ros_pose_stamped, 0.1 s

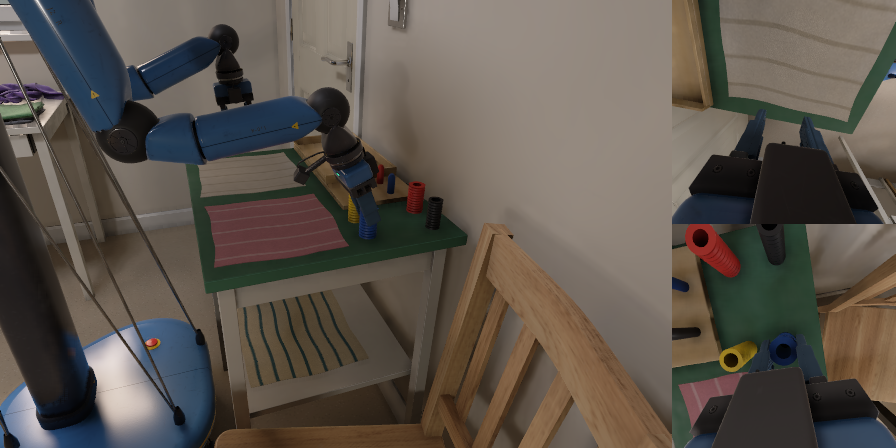R 582 -282 850, 38 0 -93, 0 -100 0, 34. L 415 223 890, 9 0 -100, -100 3 -9, 50. Base. Camera 259 -992 1251, 30 82 -48, 94 -33 1
right_pose: {position: {x: 0.5824, y: -0.2821, z: 0.8498}, orientation: {x: 0.981, y: -0.001, z: 0.192, w: 0.002}}
right_gripper: {position: 0.0340}
left_pose: {position: {x: 0.4152, y: 0.2230, z: 0.8903}, orientation: {x: -0.697, y: 0.715, z: -0.033, w: 0.031}}
left_gripper: {position: 0.0500}
base: {forward: 0.0000, left: 0.0000, turn_left: 0.000}

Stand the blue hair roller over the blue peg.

right_pose: {position: {x: 0.5825, y: -0.2821, z: 0.8565}, orientation: {x: 0.981, y: -0.001, z: 0.192, w: 0.003}}
right_gripper: {position: 0.0000}
left_pose: {position: {x: 0.4153, y: 0.2230, z: 0.8904}, orientation: {x: -0.697, y: 0.715, z: -0.033, w: 0.031}}
base: {forward: 0.0001, left: 0.0001, turn_left: 0.000}
